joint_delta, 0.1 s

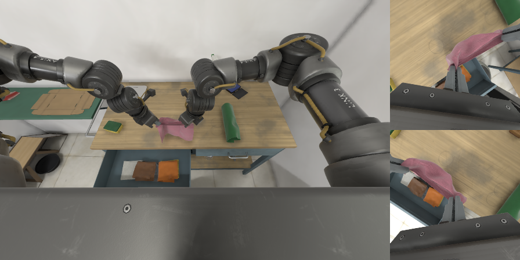R joints 90 5 -99 109 -71 -19 146, 466 32 1067, 24 24 -94, 71 -70 0, 3. L joints 101 37 -118 126 -52 -17 127, 466 178 1064, 22 -25 -94, -73 -69 1, 3. Torso joints 892. Base. Head 0 59. Camera 118 0 1572, 52 0 -86, 0 -100 0

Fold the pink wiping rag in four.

R488502494484510492478503 L482497498481508493481497 B500500500
